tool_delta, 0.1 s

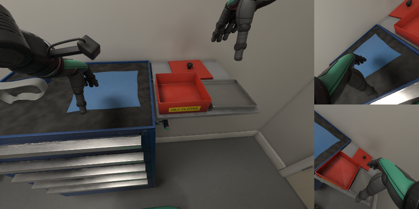R 176 120 331, 0 100 0, -10 0 100, 96, tips 15 -12 123, 21 106 124, 4 106 125, -13 107 122, -28 104 102. L -199 249 280, 0 100 0, 10 0 -100, 96, tips 15 12 123, 21 -106 124, 4 -106 125, -13 -107 122, -28 -104 102. Base. Head -6 39. Camera 1306, 1 71 70, 100 -1 0

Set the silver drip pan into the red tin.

R497504504501500500500t500503501i500497501m500496500r500496500l500497502 L500500500 B500500500
